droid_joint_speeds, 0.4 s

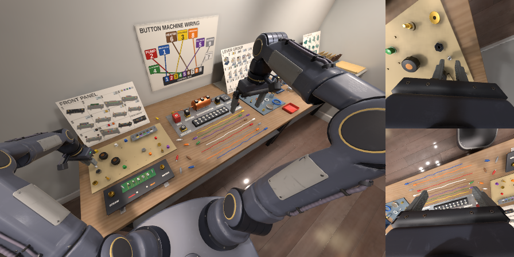R joints 25 2 19 82 -21 93 -8, 380 -366 355, 0 0 -100, 0 100 0, 110. L joints 18 39 -5 81 -19 53 -27, 514 398 59, 1 0 -100, 28 96 0, 26. Torso joints 494. Base. Camera 47 -24 705, 62 -20 -75, -31 -95 0

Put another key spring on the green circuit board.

[0.00, 0.00, 0.00, 0.00, 0.00, 0.00, 0.00, 0.00, 0.02, 0.12, -0.02, 0.00, -0.02, -0.09, 0.02, 0.77, 0.000, 0.000, 0.000, 0.000]
